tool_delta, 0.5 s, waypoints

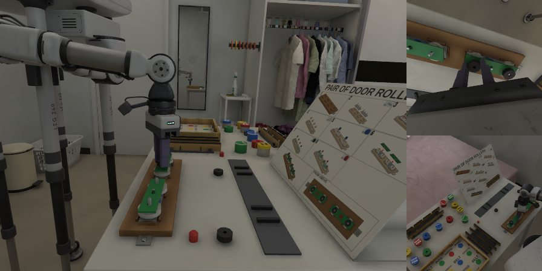R -97 216 573, 0 100 0, -52 0 86, 27. Base. Camera 274, 1 25 97, 100 -4 0

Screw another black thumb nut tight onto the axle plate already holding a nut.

R499501502500500375515 B500500500
